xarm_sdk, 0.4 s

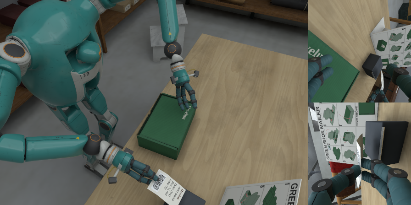R 638 -293 945, 96 8 -27, -27 -3 -96, 0, tips 0 -5 145, 12 7 146, -12 8 146. L 624 29 977, 59 -49 -64, 50 -41 77, 88, tips 0 53 146, 12 -52 147, -12 -52 147. Base. Camera 795 -555 1674, -33 57 -75, 88 48 -1
right.set_servo_cartesian([638.5, -292.9, 945.5, -105.5, -0.2, -85.3])
right.set_gripper_position(0)
right.move_thumb(0.0, -5.2, 144.7)
right.move_index(11.5, 7.5, 146.4)
right.move_middle(-11.5, 7.7, 146.3)
left.set_servo_cartesian([624.3, 29.2, 976.8, 130.0, 0.2, 50.2])
left.set_gripper_position(595)
left.move_thumb(0.0, 53.4, 145.7)
left.move_index(11.5, -52.3, 146.5)
left.move_middle(-11.5, -51.9, 146.8)
base.move(0.0, 0.0, 0.0)

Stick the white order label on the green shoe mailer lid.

right.set_servo_cartesian([595.1, -217.7, 960.2, -105.5, -0.3, -82.7])
right.move_thumb(0.0, 4.5, 139.7)
right.move_index(11.5, 0.5, 142.8)
right.move_middle(-11.5, 1.4, 143.1)
left.set_servo_cartesian([624.1, 29.3, 976.8, 130.0, 0.2, 50.2])
left.set_gripper_position(596)
left.move_thumb(0.0, 53.4, 145.6)
left.move_index(11.5, -52.4, 146.4)
left.move_middle(-11.5, -52.4, 147.0)
